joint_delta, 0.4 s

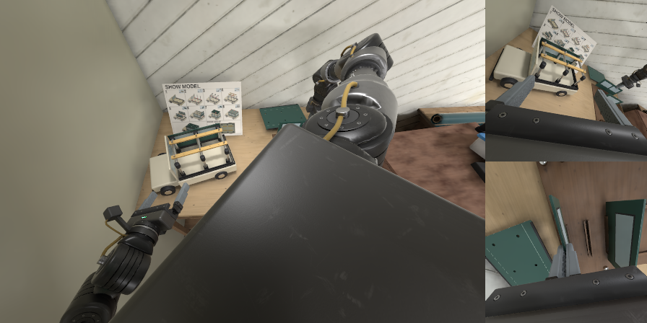R joints 66 84 -120 52 -41 28 30, 221 -822 132, 0 0 -100, -67 74 0, 3. L joints 21 19 -57 134 -21 -58 -113, 386 -69 317, 52 -77 -38, -68 -64 36, 110. Torso joints 926. Base. Head -52 57. Camera 94 -56 788, 33 -42 -84, -79 -62 0

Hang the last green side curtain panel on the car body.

R616550579612328372458497 L502500500498499501503500 B500500500 E500500
